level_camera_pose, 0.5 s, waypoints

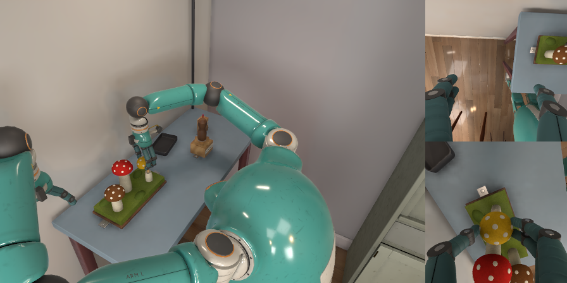R -225 726 819, 0 100 0, 68 0 -74, 49, tips 0 -35 145, 12 31 146, -12 32 147. L -372 586 430, -1 100 1, 48 0 88, 126, tips 0 75 145, 12 -74 147, -12 -74 147. Base. Camera 865, 3 61 80, 100 -5 0
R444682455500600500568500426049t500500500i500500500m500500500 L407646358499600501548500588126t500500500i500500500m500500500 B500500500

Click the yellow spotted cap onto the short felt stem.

R446685456499600501568501426035t500526492i500479494m500478494
